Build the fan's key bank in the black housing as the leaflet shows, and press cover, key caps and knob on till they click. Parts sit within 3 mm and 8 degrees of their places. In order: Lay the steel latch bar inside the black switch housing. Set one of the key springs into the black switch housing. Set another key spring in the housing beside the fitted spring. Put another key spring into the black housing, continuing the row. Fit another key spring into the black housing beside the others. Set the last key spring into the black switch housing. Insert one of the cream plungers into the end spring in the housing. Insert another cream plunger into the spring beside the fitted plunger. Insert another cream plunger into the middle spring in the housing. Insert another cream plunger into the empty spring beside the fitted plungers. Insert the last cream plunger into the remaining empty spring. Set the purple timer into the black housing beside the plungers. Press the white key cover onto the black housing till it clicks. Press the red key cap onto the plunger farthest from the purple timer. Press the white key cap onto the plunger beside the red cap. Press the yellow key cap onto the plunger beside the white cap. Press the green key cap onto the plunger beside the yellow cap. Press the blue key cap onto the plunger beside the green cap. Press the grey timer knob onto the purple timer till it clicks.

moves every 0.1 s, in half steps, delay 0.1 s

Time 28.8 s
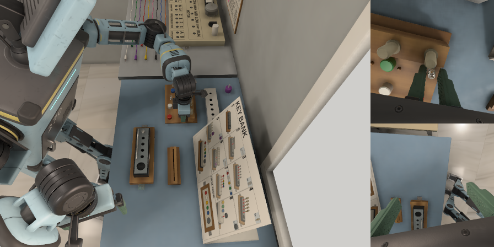C556 R454655288500600500405500468110e396627244 L504724410500600500504500400020e471666481

hold
hold
hold
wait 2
L500478500
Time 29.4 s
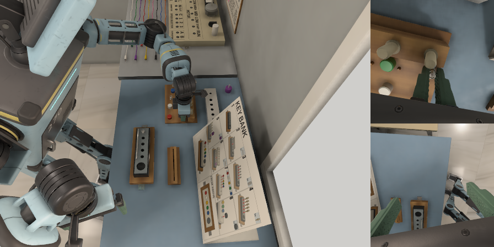C556 R454655288500600500405500468110e396627244 L504724410500600500504500400011e471666481

L498458500
L494448496e506472502
L485446489
L462448474
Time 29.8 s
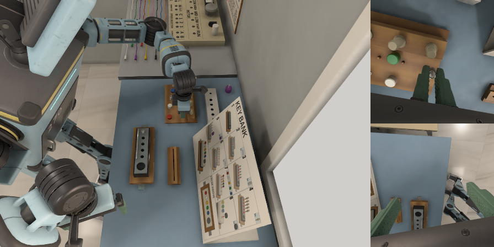C556 R454655288500600500405500468110e396626244 L503717410500600500504500400011e472663481

L441454459
L431460450
L427466444
L424474442
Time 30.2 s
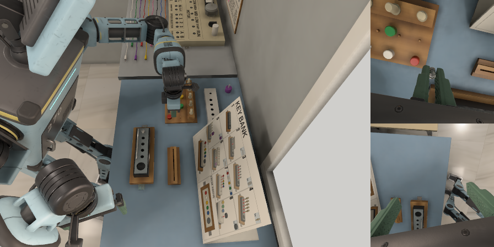C556 R454655288500600500405500468110e396626244 L490706400500600500504500400011e475660475

L422482441e519498447
L424492438
L426500440e516494437
L435516448500500500500e513488445
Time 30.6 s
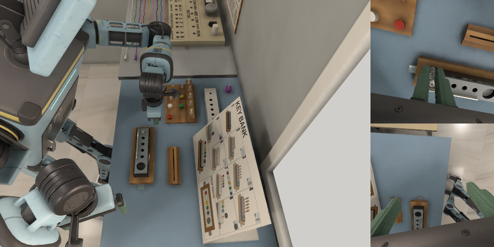C556 R454655288500600500405500468110e396627244 L473702387500600499504499400011e479659462

L447530459e505502454
L470538476
L489538491
L498524498
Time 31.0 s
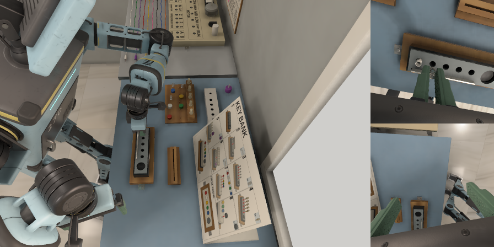C556 R454655288500600500405500468110e396626244 L463709379500600500504500400011e479662456

hold
L500500500
hold
hold
L498506500
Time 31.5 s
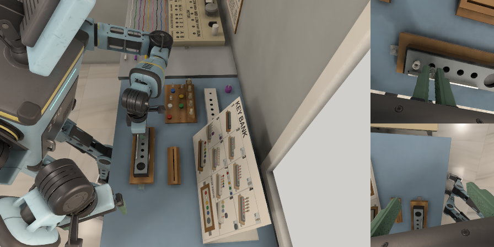C556 R454655288500600500405500468110e396626244 L463711379500600499504499400011e479662456

L498512500
L500514500
L504512502
L504510502
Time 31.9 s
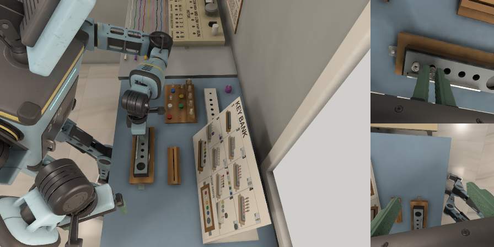C556 R454655288500600500405500468110e396626244 L463714380500600499504499400011e479664456

L502510500
hold
hold
hold
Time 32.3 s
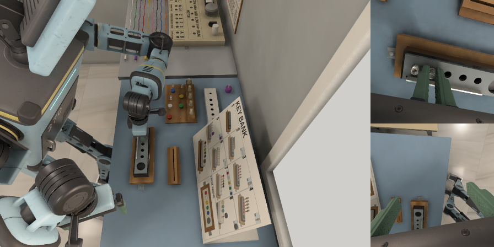C556 R454655288500600500405500468110e396626244 L463715379500600499504499400011e479664456

L500504500
L498506500500500500510
L498506500500500500506
L500502500
hold
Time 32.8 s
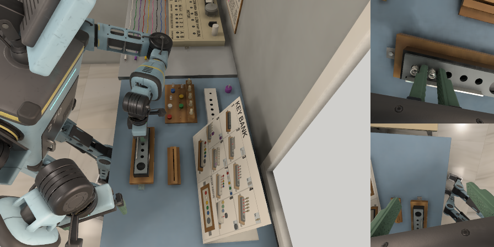C556 R454655288500600500405500468110e396626244 L463716379500600499504499400017e478665456

L500496500
L500478500
L502460504
L509454519500500500503
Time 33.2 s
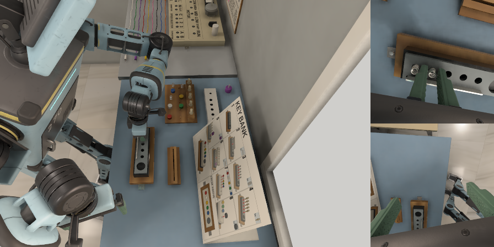C556 R454655288500600500405500468110e396626244 L463713380500600499504499400017e479663456

L518460541
L530474564
L539488584e483478591
L544502592500498502500
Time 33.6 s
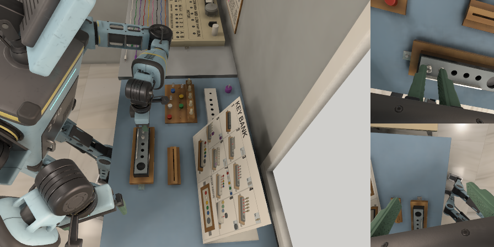C556 R454655288500600500405500468110e396627244 L468705390500600499504499400020e477658471

L542510594
L540518592
L540524592
L538528592
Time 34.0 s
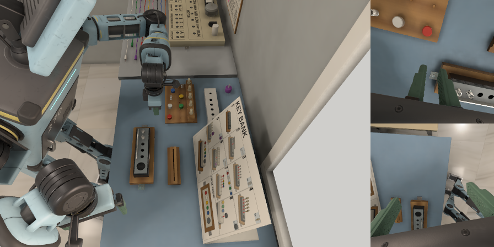C556 R454655288500600500405500468110e396627244 L478708411499600499505499400020e468657491

L540528592
L539526590e452488563
L537524582500502498500e455486553
L530520566
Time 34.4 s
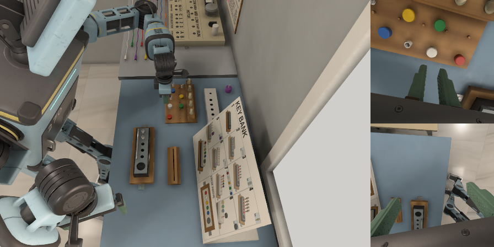C556 R454655288500600500405500468110e396626244 L487714431499600499505499400020e457655505

L521514549
L512506527
hold
hold
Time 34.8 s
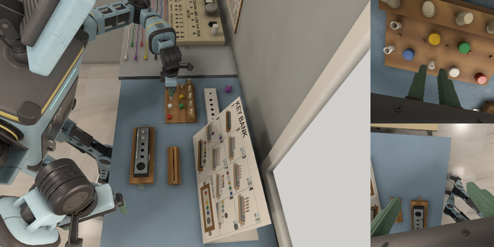C556 R454655288500600500405500468110e396626244 L490717440500600499504499400020e454655509

hold
L500514498
L498530498502500500500
L498532500
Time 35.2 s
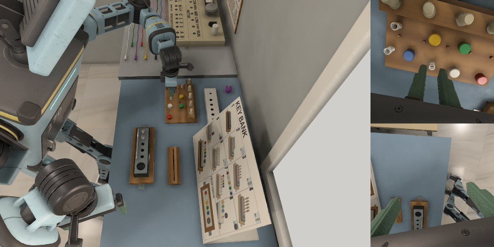C556 R454655288500600500405500468110e396626244 L490719440500600500504500400020e454656508

L500524500
L500518500
L500512500
L500506500
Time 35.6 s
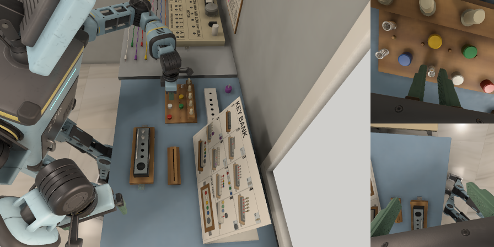C556 R454655288500600500405500468110e396626244 L490724440500600500504500400020e454658508

L500504500
hold
hold
L500500500500500500480
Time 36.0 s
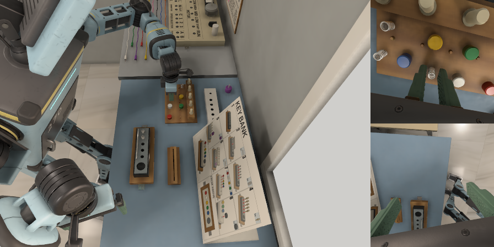C556 R454655288500600500405500468110e396626244 L490725440500600500504500400020e454658508

hold
hold
hold
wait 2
L500476500
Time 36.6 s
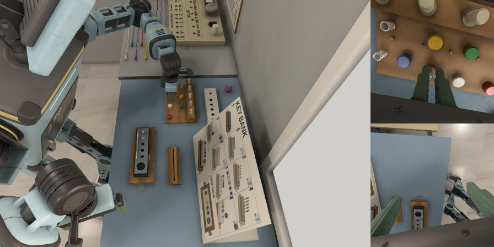C556 R454655288500600500405500468110e396626244 L490725440500600500504500400011e454658508

L498452498
L493442488
L488444473e517480489
L477450443e534486470
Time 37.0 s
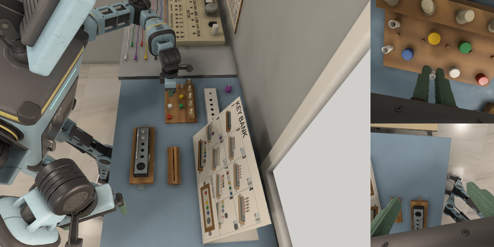C556 R454655288500600500405500468110e396626244 L489715438500600500504500400011e455654507

L465458420500498500500e547496451
L460464406
L458470402
L460476402500500502500
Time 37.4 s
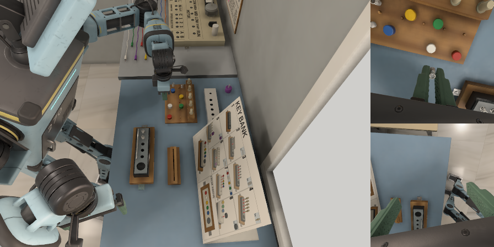C556 R454655288500600500405500468110e396627244 L482706420500600500505500400011e467654494

L462480400
L462484398e546500401
L462488398e540498397
L464496398e532502394
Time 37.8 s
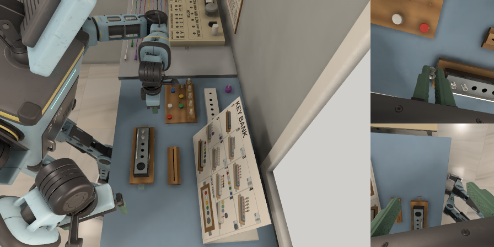C556 R454655288500600500405500468110e396626244 L473701398500600501505501400010e477655472

L464506398498502500500
L468518408498502498500
L471532424
L483542453
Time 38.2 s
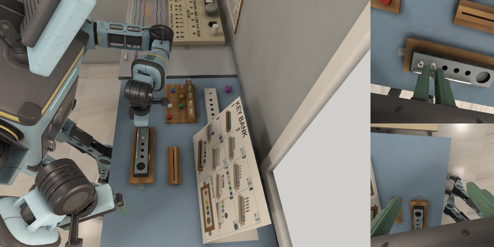C556 R454655288500600500405500468110e396627244 L465704377500600500504500400010e481658451

L493544480
L500528496
hold
hold
